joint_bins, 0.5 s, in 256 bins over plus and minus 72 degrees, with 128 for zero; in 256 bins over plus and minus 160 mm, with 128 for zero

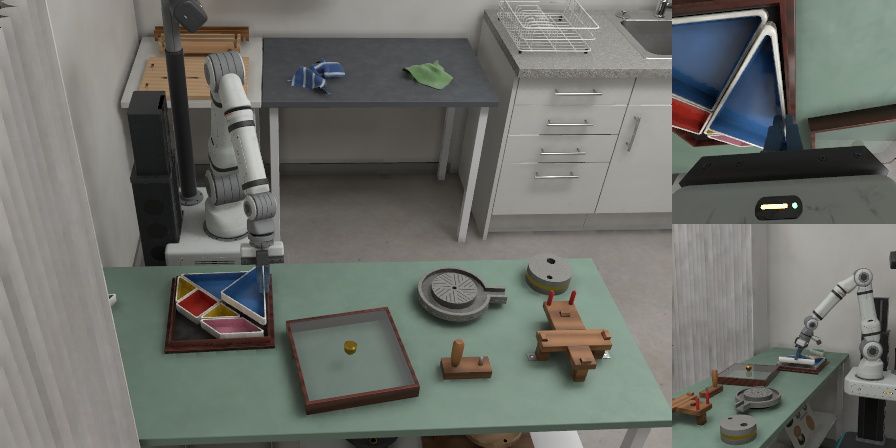R joints 71 4 135 -16 22 31, 171 -401 82, 2 -37 -93, 100 3 1, 5. Torso joints 344. Base. Camera 211 -1860 1419, 8 79 -61, 100 -7 3

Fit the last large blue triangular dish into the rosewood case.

126 131 128 118 128 139 0 128 128 128 128
